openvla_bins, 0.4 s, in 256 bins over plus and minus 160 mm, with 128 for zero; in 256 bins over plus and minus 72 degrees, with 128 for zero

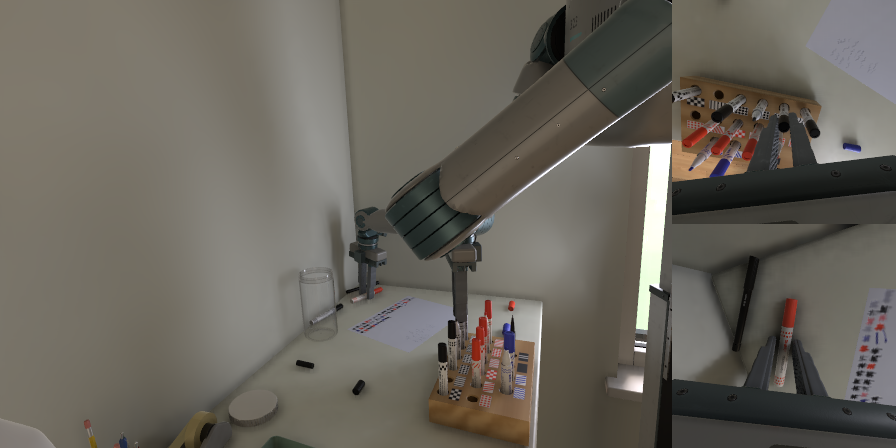R 102 231 1364, 0 96 29, 64 23 -73, 26. L 274 197 902, 8 97 21, 12 -22 97, 16. Base. Camera 530, -8 -98 -21

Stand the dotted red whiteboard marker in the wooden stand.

128 129 128 128 128 128 18 128 128 129 128 128 128 66 128 128 128
